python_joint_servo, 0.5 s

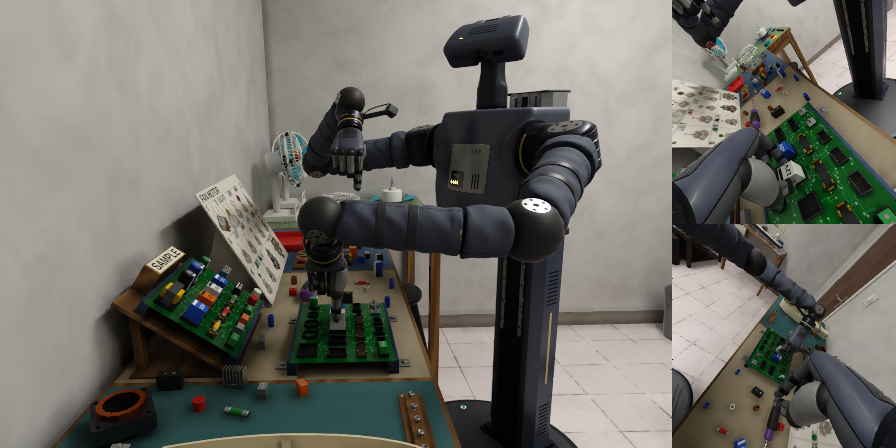R joints 75 47 -45 134 90 -89 27, 372 -98 262, 0 0 -100, 54 84 0, 0, tips 15 37 124, 19 49 125, 6 44 68, -10 41 60, -21 40 55. L joints 70 29 -67 70 106 -90 -82, 547 118 64, 0 0 -100, 50 87 0, 6, tips 15 -32 124, 15 -61 125, 6 -45 63, -10 -43 57, -22 -42 52. Torso joints 636. Base. Camera 906 815 401, -45 -87 -21, -88 47 -3
right.servo_j([1.317, 0.816, -0.785, 2.341, 1.568, -1.545, 0.464])
right.gripper.move(0.000)
right.move_thumb(0.015, 0.037, 0.124)
right.move_index(0.019, 0.049, 0.125)
right.move_middle(0.006, 0.044, 0.068)
right.move_ring(-0.010, 0.041, 0.060)
right.move_little(-0.021, 0.040, 0.055)
left.servo_j([1.214, 0.507, -1.175, 1.221, 1.842, -1.574, -1.425])
left.gripper.move(0.006)
left.move_thumb(0.015, -0.032, 0.124)
left.move_index(0.015, -0.061, 0.125)
left.move_middle(0.006, -0.045, 0.063)
left.move_ring(-0.010, -0.043, 0.057)
left.move_little(-0.022, -0.042, 0.052)
torso.move(0.636)
base.move(0.000, 0.000, 0.000)

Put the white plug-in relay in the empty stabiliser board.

right.servo_j([1.315, 0.813, -0.788, 2.331, 1.565, -1.544, 0.456])
right.move_thumb(0.015, 0.040, 0.123)
right.move_index(0.019, 0.051, 0.125)
left.servo_j([1.170, 0.510, -1.177, 1.210, 1.811, -1.516, -1.414])
left.gripper.move(0.000)
left.move_thumb(0.019, -0.065, 0.109)
left.move_index(0.023, -0.028, 0.108)
left.move_ring(-0.010, -0.044, 0.056)
left.move_little(-0.021, -0.041, 0.052)
